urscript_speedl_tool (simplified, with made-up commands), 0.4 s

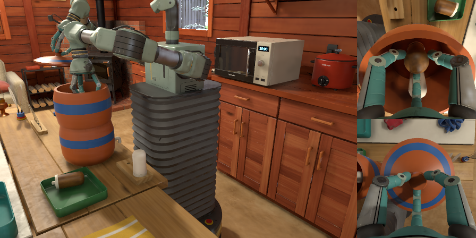R -565 151 1319, -43 84 -33, -20 27 94, 28, tips 0 -21 145, 21 13 146, -17 11 145. L -365 297 1046, 7 99 -13, -42 -9 -90, 48, tips 0 34 146, 28 -16 147, -27 -15 147. Base. Camera 579, 0 35 94, 100 0 0

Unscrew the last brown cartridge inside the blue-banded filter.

right: speedl(in_tool([0.000, 0.000, 0.000, 0.00, 0.00, 0.00]), a=5)
right: rq_move(232)
right: set_thumb([0.000, 0.000, 0.000])
right: set_index([0.000, 0.000, 0.000])
right: set_middle([0.000, 0.000, 0.000])
left: speedl(in_tool([0.000, 0.001, 0.000, 0.00, 0.00, -0.01]), a=5)
left: rq_move(204)
left: set_thumb([0.000, -0.090, -0.044])
left: set_index([-0.096, 0.055, -0.074])
left: set_middle([0.095, 0.055, -0.073])
set_base([0.000, 0.000, 0.000])
